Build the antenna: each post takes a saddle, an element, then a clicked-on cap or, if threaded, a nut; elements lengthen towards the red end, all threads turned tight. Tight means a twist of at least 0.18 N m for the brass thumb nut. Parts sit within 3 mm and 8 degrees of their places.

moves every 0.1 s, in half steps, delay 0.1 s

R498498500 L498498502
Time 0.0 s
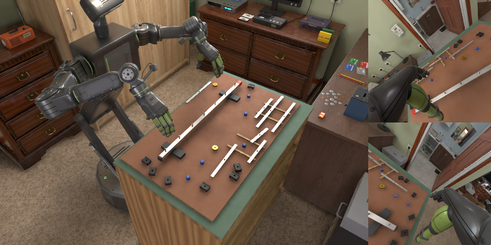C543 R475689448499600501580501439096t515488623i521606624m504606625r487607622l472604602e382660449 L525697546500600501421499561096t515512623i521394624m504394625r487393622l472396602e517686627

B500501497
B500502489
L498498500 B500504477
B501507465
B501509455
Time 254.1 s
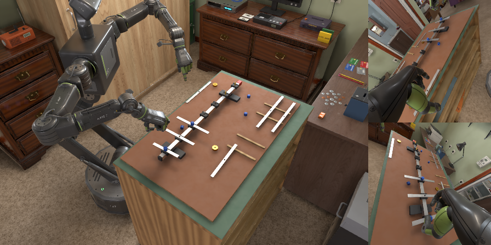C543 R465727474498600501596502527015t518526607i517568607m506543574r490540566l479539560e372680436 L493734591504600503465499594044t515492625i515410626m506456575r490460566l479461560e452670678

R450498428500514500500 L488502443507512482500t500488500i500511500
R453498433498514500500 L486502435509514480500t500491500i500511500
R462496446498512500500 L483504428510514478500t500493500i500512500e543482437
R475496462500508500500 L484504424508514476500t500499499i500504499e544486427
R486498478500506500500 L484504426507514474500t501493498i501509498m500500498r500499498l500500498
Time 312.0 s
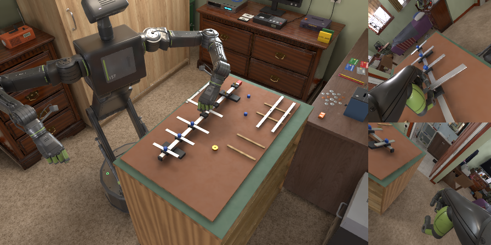C543 R373726438499600502578502437015t518526607i517568607m506543574r490540566l479539560e295679498 L521742526500600501563499578003t518466606i518443608m506455563r489457556l478458551e531693615

L498520502
L498516502505500495500
L500514500508500490500
L500508500510500490500
L500504500509500492500
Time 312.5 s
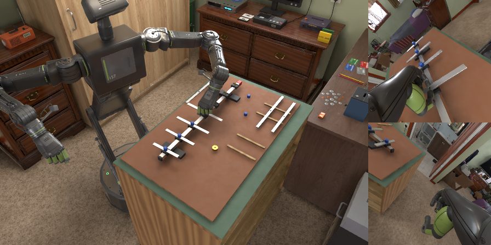C543 R373726438499600502578502437015t518526607i517568607m506543574r490540566l479539560e295679498 L521748526503600504563495578003t518466606i518443608m506455563r489457556l478458551e531694614

hold
hold
hold
Lt500498499i501504498
L498500502502502500500t500501500i500501500
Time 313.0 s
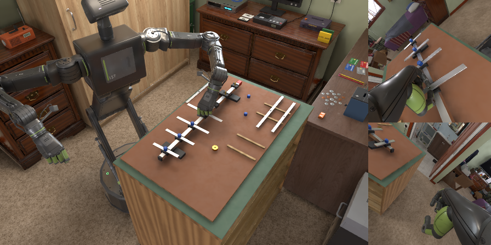C543 R373726438499600502578502437015t518526607i517568607m506543574r490540566l479539560e295679498 L522748526506599508563490577003t517466606i518443608m506455563r489457556l478458551e532694612

L498498502t500502500i500498500
L500496502500500500500t500504500i499496500
L500490502t500508501i499490500m500501503r500501502l500501501
L498482502i499490499m500501506r501504504l501503503
L500478502t500502499i500494499r500501505l500501504
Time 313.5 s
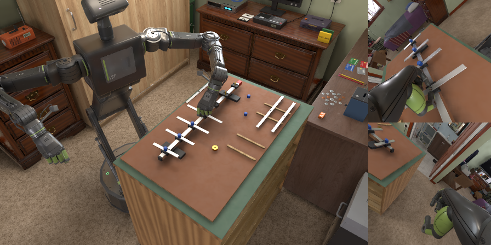C543 R373726438499600502578502437015t518526607i517568607m506543574r490540566l479539560e295679498 L521747526506599509563489577013t517473607i518435608m506456564r490458557l478459551e532694612

L500478502t500499499i500499500m500500506r500501503l501501503
L500486502500498500500m500500506r500499505l501501505
hold
Ll500500504
Lm500500501r500500502
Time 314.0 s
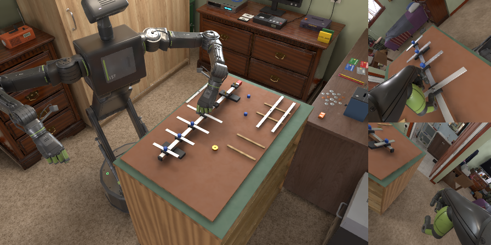C543 R373726438499600502578502437015t518526607i517568607m506543574r490540566l479539560e295679498 L521743526506599509562489577015t517474607i517432608m506456573r490459564l479461558e532693612

Ll500500501
Lr500501501
L500498500r500501501
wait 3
L498490500
L498478502
